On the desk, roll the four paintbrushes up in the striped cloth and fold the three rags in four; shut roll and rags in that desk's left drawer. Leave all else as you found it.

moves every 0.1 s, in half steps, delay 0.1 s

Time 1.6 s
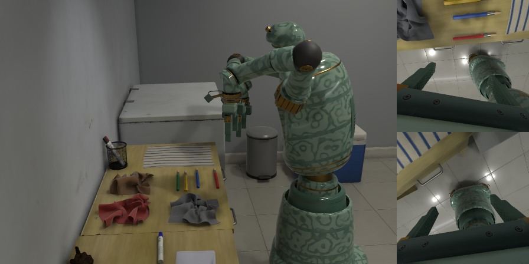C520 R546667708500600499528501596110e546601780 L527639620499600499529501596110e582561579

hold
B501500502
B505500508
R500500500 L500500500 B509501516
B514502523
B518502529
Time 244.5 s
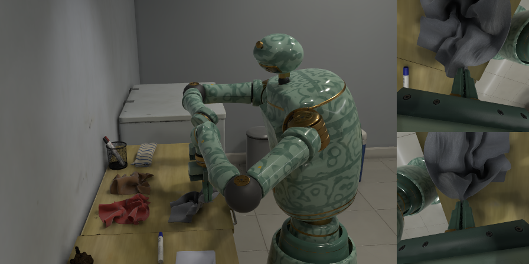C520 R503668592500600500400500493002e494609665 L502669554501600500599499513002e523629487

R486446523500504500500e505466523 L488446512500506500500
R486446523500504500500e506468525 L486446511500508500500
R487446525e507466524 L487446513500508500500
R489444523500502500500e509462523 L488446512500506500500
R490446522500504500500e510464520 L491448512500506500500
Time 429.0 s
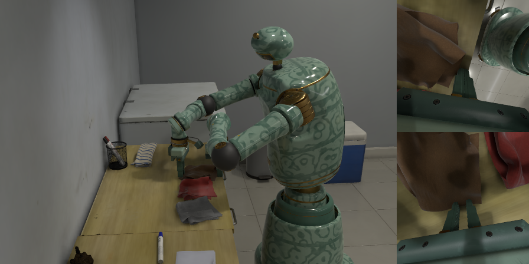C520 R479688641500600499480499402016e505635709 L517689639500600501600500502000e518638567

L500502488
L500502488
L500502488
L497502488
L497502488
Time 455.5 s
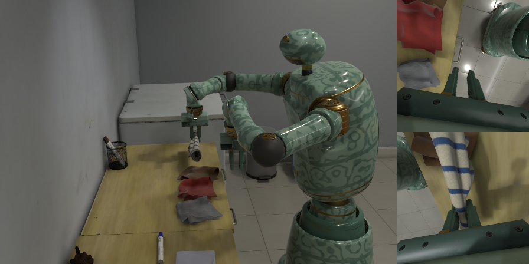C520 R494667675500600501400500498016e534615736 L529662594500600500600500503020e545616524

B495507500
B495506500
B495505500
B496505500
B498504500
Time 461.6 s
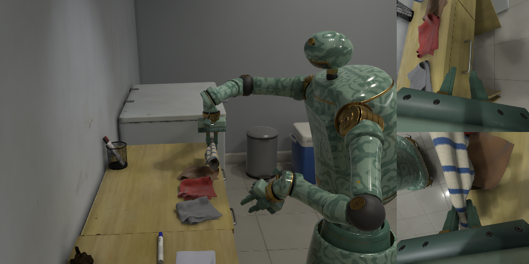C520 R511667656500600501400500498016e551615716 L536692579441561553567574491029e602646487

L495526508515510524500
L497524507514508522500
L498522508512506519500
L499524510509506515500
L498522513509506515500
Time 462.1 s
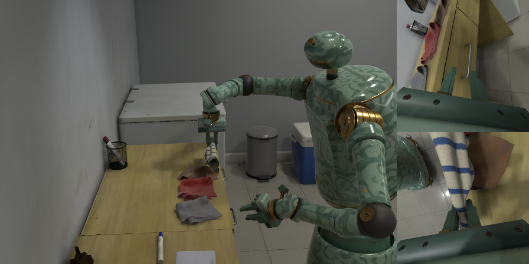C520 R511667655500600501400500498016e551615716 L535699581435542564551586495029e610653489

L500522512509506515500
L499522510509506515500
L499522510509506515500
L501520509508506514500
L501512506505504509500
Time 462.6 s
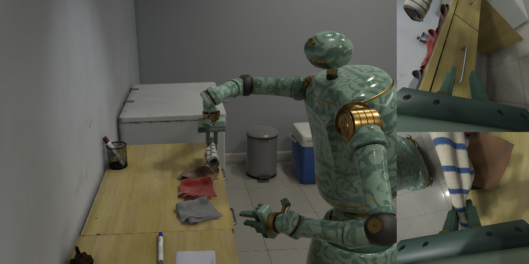C520 R511667655500600501400500498016e551615716 L535706584435527571538592500029e619664497

L501504502502500503500
hold
hold
L494500509
L485502518
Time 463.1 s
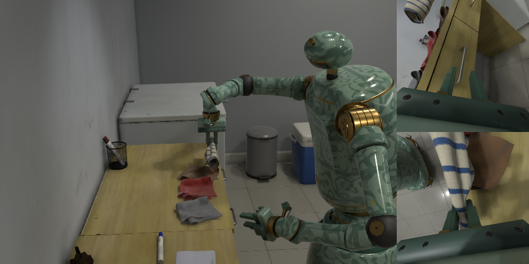C520 R511667655500600501400500498016e551615716 L535707584435524572536593501029e621667500

L483504522
L485506521
L484506519
L484506519498500501497
L485504521
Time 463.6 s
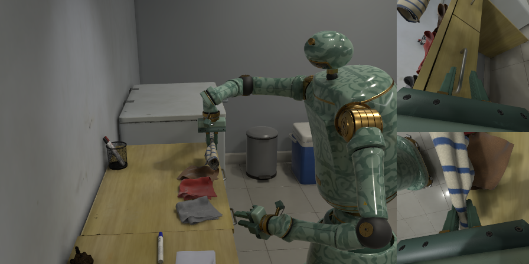C520 R511667655500600501400500498016e551615716 L530709590434524572536593501029e616670503

L485504518500500500500
L487504517
L488502515500500500474
L492502510
L495504508
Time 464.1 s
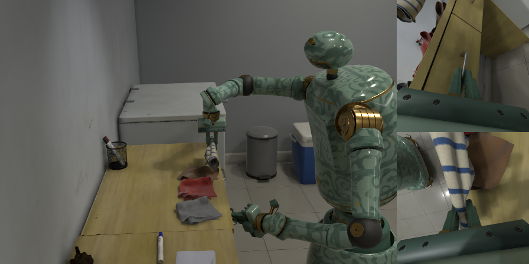C520 R511667655500600501400500498016e551615716 L526710594434524572535594501009e611673507

hold
L494504506
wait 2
L498504508
L502504508
L505504509
L510504508
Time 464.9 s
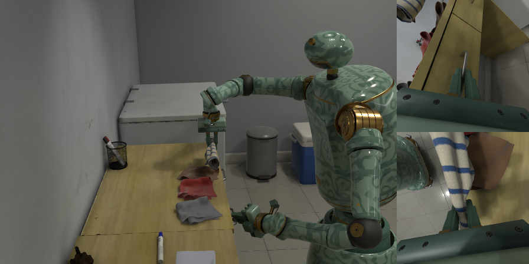C520 R511667655500600501400500498016e551615716 L526710594434524572535594501009e611673507

L520504509
L530504510
R503498501 L534504510
L531504509
L524502509
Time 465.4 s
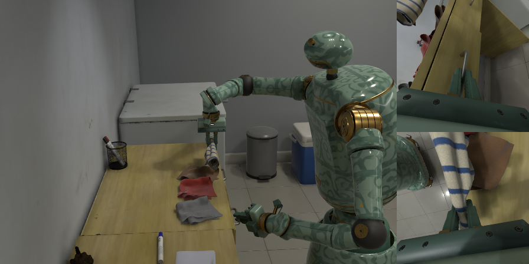C520 R511667655500600501400500498016e551615716 L530710594434524571535594501009e615673507

hold
hold
hold
L522502505
L537500503
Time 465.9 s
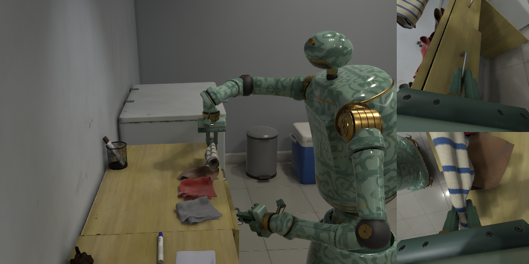C520 R511667655501600501400501498016e551615716 L532710595434524571535594501009e617673507

L546500502
L550500502
L553500502
L555498501
L555498501
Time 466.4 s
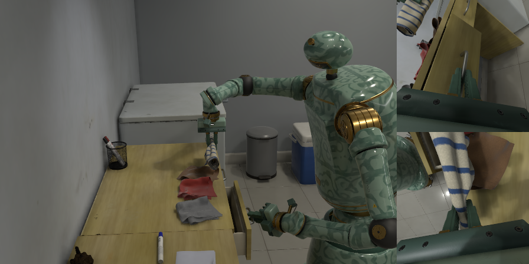C520 R511667656501600501400501498016e551615716 L543710595434524571535594501009e626673507

L555498501
L558498502
L557498500
L557498500
L557498500
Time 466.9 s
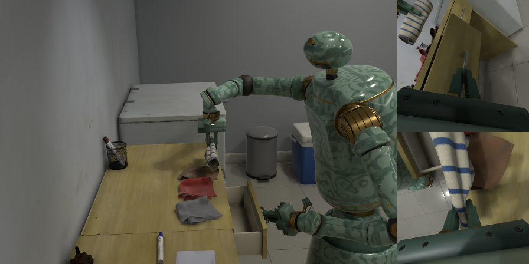C520 R511667656501600501400501498016e551615716 L556710595434524571535594501009e639671508

L557498500
L554498500
L554498500
L556498499
L554498500
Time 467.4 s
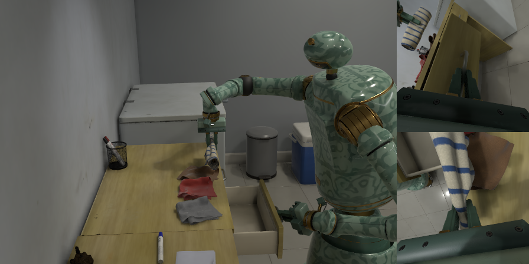C520 R511667656501600501400501498016e551615716 L569710596434524571535594501009e653668511

L551498499
L544498499
L538498497
L534498498
L529498498
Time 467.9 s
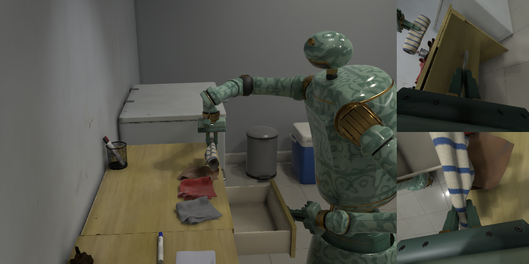C520 R511667656501600501400501498016e551615716 L580710596434525571535594500009e663663514

L520498497
L512498497
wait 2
L510498496
L515498498
L520498497
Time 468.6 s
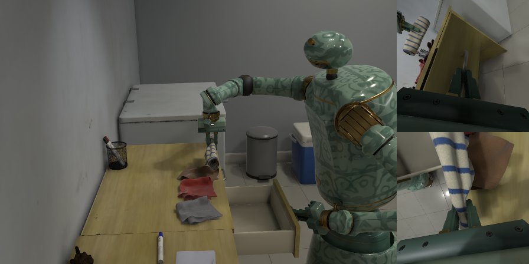C520 R511667656501600501400501498016e551615716 L582710596434525571536593500009e666661515

L520498497
L520498497
L520498497
L520498497
L520498497
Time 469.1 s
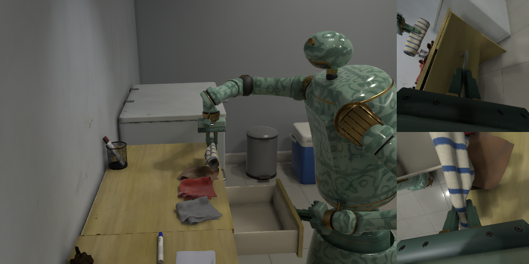C520 R511667656501600501400501498016e551615716 L585710596434525571536593500009e669660516

L518498498
L518498498
L520498497
L520498497
L520498497
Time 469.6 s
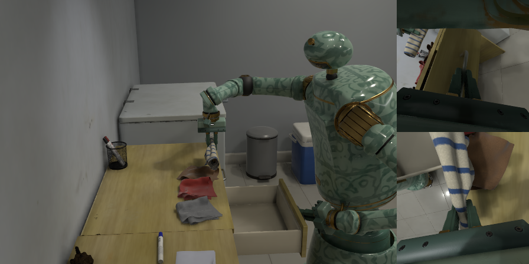C520 R511667656501600501400501498016e551615716 L588710596434525571536593500009e671658517

L520498497
L520498497
L520498497
L518498498
L518498498
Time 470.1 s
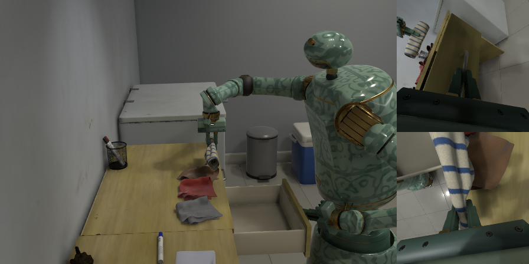C520 R511667656501600501400501498016e551615716 L591710597435525571536593500009e674656518

L520498497
L520498497
L520498497
L520498497
L520498497502500499500
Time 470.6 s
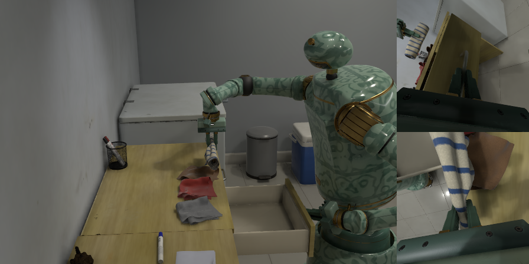C520 R511667656501600501400501498016e551615716 L595710597435525572536593500009e676654519

L520498497
L520498497
L520498497
L502498499500500500500
hold
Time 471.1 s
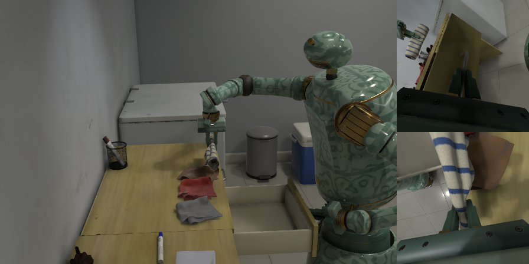C520 R510667656501600501400501498016e551615716 L597710597434525571536593501009e678653521

hold
hold
hold
hold
hold
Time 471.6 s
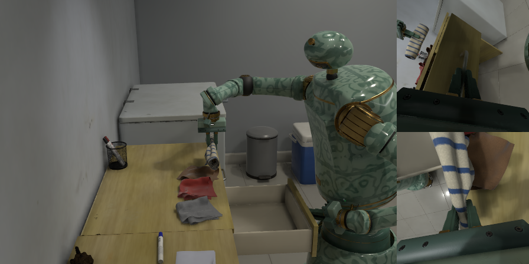C520 R511667655500600501400501498016e551615716 L597710597434525571536593500009e677653520

hold
hold
L502498499501500502519
hold
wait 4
L509496488502500499500
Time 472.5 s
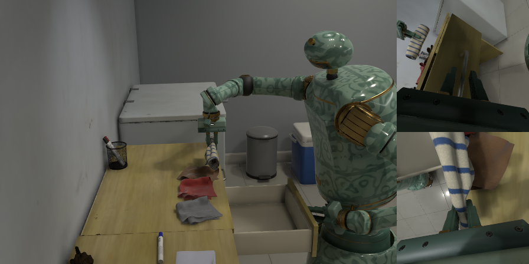C520 R511667655500600501400500498016e551615716 L597710597434524571535594501028e678653521

L519492477502500499503
L520486476
L516482476501500502500
L508474474501498509500
L502466473499496517500
